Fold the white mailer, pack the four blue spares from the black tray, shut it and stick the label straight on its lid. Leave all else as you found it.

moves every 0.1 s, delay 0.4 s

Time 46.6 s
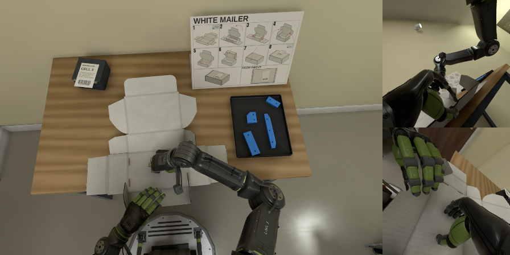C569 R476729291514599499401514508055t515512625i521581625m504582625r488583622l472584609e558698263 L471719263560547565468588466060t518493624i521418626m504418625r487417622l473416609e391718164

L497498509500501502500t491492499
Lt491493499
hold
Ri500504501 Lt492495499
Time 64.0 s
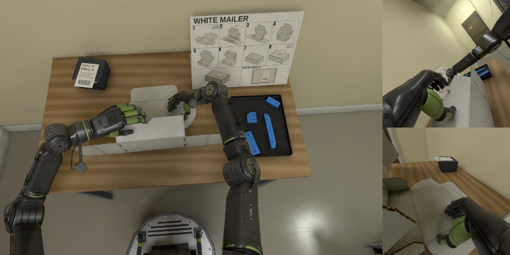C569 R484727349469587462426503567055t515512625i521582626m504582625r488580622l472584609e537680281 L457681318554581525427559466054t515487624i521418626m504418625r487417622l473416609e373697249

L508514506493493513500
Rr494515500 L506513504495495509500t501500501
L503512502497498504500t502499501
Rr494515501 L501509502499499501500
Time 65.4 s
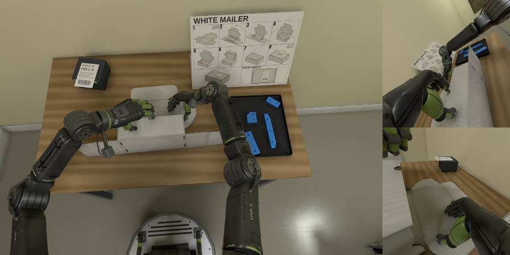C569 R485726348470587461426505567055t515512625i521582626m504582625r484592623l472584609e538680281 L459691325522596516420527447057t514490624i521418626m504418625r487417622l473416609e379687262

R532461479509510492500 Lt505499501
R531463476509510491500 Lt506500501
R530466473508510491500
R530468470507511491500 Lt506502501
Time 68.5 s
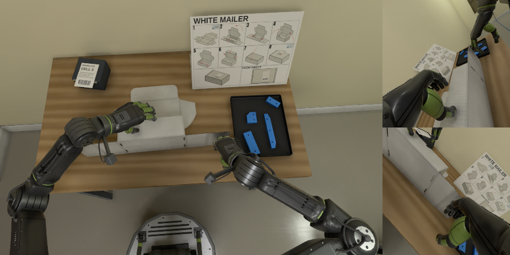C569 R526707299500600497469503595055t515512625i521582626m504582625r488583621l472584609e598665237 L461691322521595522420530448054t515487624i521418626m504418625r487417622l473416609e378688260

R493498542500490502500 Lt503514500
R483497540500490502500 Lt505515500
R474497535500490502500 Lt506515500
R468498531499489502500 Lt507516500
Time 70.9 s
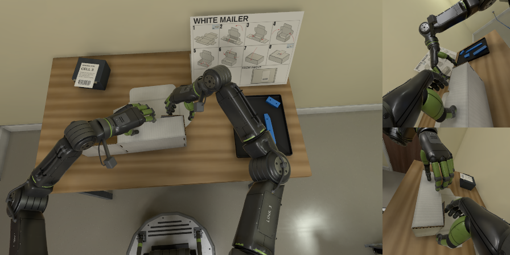C569 R490693334499597476405507532056t515512625i522584626m504582625r488583621l472584609e554667280 L460691321521595524419531449054t517487623i521418626m504418625r487417622l473416609e377689259

R497506475508492496500 Lt504509502
R498510485504495498500 Lt505510502
R498513494501497499500
R499514499 Lt506511501
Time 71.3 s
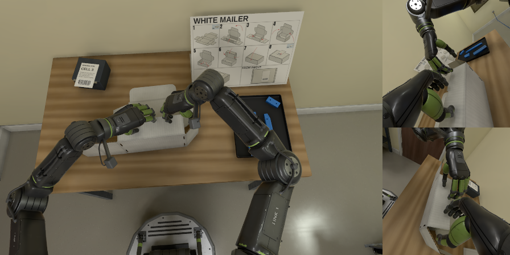C569 R489686323514599494402514517054t515512625i522581626m504582625r488583621l472584609e559661279 L460691321521595525419531450051t513484623i521418626m504418625r487417622l473416609e377689259

R500509500500500500500 Lt507512501
Ri500502500
Ri500503500 Lt508513501
Lt508514501
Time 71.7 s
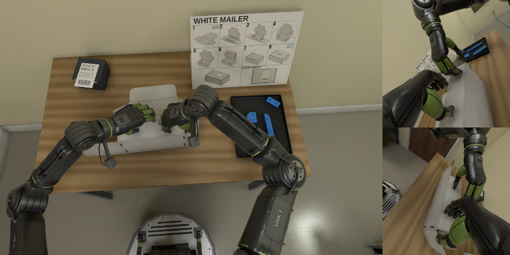C569 R489690318517599502402516511054t515512625i521581626m504582625r488582621l472584609e562664277 L460691321521595525419531450051t512484624i521418626m504418625r487417622l473416609e377689259

Ri500504500
R502508500 Lt508515500
R502509500i499504501 L499507497t509515500
R502509500i499505501 L493498496499499499500
L484488494498498499500t509516500
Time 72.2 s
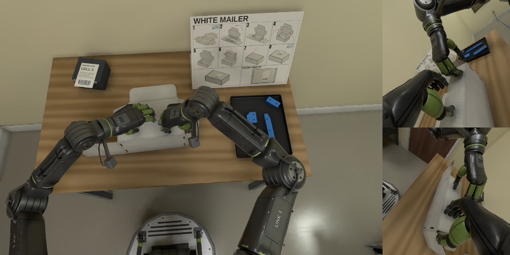C569 R488691318515599502402515511054t515512625i521580625m504582625r488582621l472584609e562665277 L460691321521594525419531450052t513485624i521418626m504418625r487417622l473416609e377689259

Ri500506501 L474485490497493500500
Ri500507501 L467488486495488501500t496496500
L463492484494485502500t493490500
Ri500508501 L463495484493484502500t494490500
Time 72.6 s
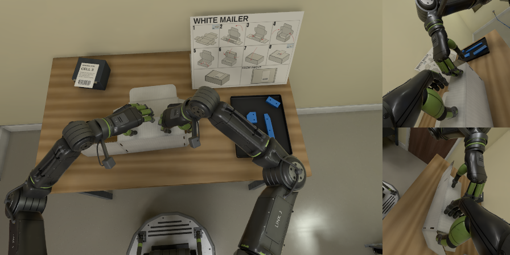C569 R488691318514599502402514510054t515512625i521580625m504582625r488582621l472584609e562665277 L458690321520595524420530448061t520494625i521418626m504418625r487417622l473416609e377688259

L462495484493484502500t497494500
Ri500509501 L462496483493484503500
L464497482493484503500
L467497481493484502500
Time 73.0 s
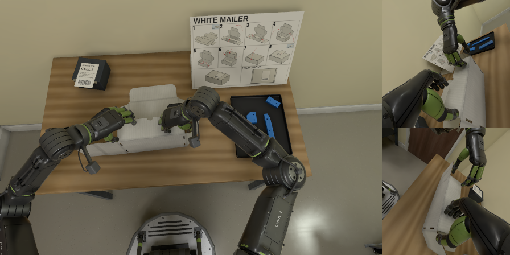C569 R488691318514599502402514511054t515512625i521579625m504582625r488582621l472584609e563665276 L443686315514597520430524432060t517493625i521418626m504418625r487417622l473416609e368685254

Ri500510501 L471499478494484502500
L475502475495483502500
Ri500511501 L479504472495483502500
L481505470495484502500
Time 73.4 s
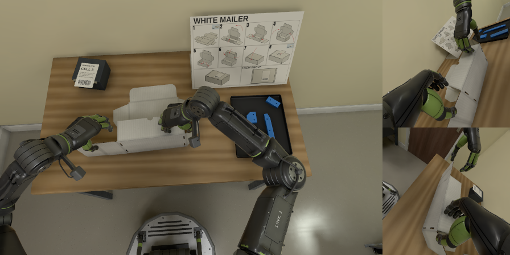C569 R488691318514599502402514511054t515512625i521580625m504582625r488582621l472584609e563665276 L427684307507599513449514415056t515489625i521418626m504418625r487417622l473416609e358681246

Ri501512500 L484510472495485502500
L487516476496487501500
Ri501512500 L490525483497490501500
Ri501512500 L494535490498494501500
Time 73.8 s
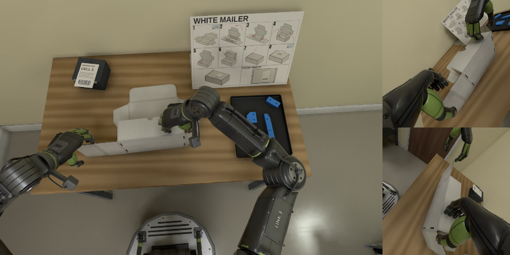C569 R488691318514599502402514511054t515512625i521580626m504582625r488582621l472584609e563665276 L416686295502600506472507404056t515489625i521418626m504418625r487417622l473416609e351678238

L497544496
Ri501513500 L499545500
L500529500
hold
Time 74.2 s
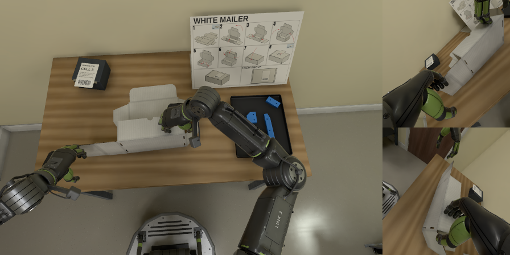C569 R489691318514599502402514511054t515512625i521580626m504582625r488582621l472584609e563665276 L410695286500600502489502401056t515489625i521418626m504418625r487417622l473416609e346678229

L500500500
Ri500514499
L499499504
R501512499 L494499519501502500500
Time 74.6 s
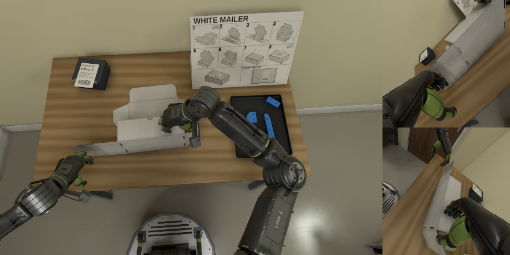C569 R489691318514599502402514511054t515512625i521580626m504582625r488582621l472584609e563665276 L410710285500600501490501400056t515489625i521418626m504418625r487417622l473416609e345682220

R501513498500500497500i501514500 L489500534503505499500
R502512496501500497500 L487500542502507498500
R502512495502500497500 L489498543500509498500
R501512496 L498497543500510498500
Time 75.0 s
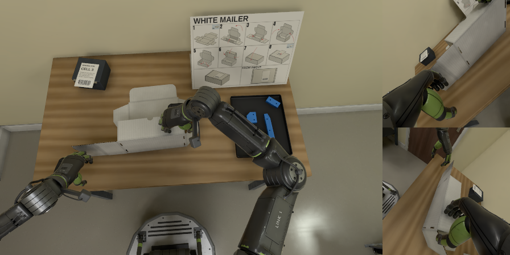C569 R489691318514599502402514511054t515512625i521581625m504582625r488582621l472584609e563665276 L409710287500600501490501401056t515489625i521418626m504418625r487417622l473416609e345682220

Ri502514500 L508498542500510498500
R501513498499500497500 L519499540500511498500
L526499536499511498500
Ri503514500 L532499530499511498500
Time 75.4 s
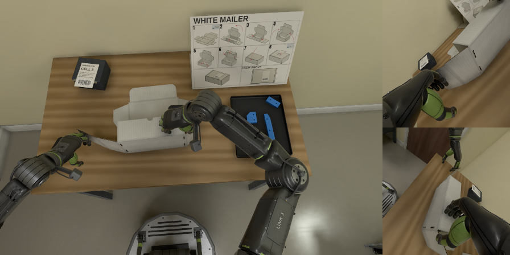C569 R489691317514599506402513511055t515512625i520582625m504582625r488582621l472584609e564666275 L405709305502600502478503402055t515489625i521418626m504418625r487417622l473416609e347683225

L535499524499511497500
L536501517498513495500
L534503511496514493500
L531505506495515492500
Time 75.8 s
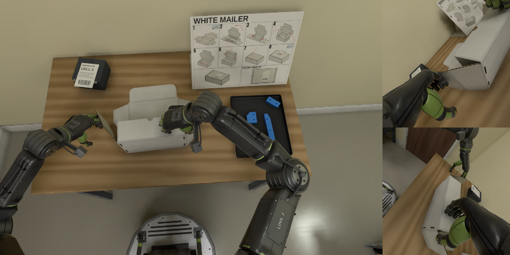C569 R489691317513599506401512512055t515512625i520582625m504582625r488582621l472584609e565666275 L414709321506600500463502407055t515489625i521419626m504418625r487417622l473416609e357686240

L528506503494515491500
L522508500492515491500
Ri502515501 L517509497491515491500i502496500
L511510494490514492500
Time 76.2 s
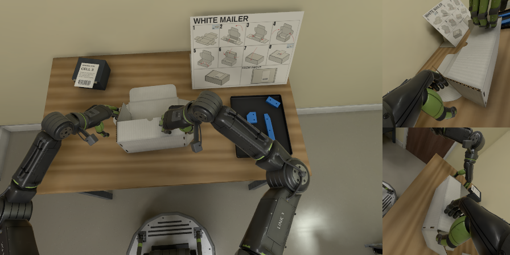C569 R489691317513599506401512512055t515512625i521582625m504582625r488582621l472584609e565666275 L429710328513599493445502417055t515489625i520420626m504418625r487417622l473416609e367688252

L508510492489514492500
L506510492488514493500i502499500
Ri501516499 L505511491488513494500i502500500
Ri500516499 L505510490487513495500t500499500r500504500l500504500
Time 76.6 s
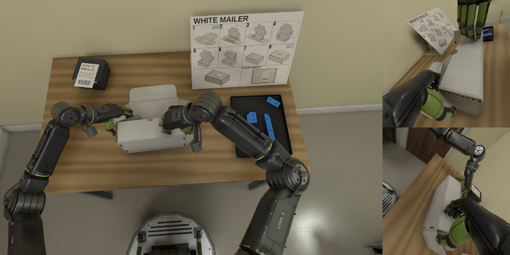C569 R489691317513599506401512511054t515512625i522581626m504582625r488582621l472584609e565666275 L438713328523595478428501430056t515489625i520418625m504418625r487417622l473416609e376689258

L504508489486513495500t500494500i500504500m500501500r500505500l500505500
Ri500516499 L503506488486512494500t501489499i499506500m500503500
L503504487487510494500t502488499i499507500
L502502491491506497500t504490499m500503500r500502500l500501500
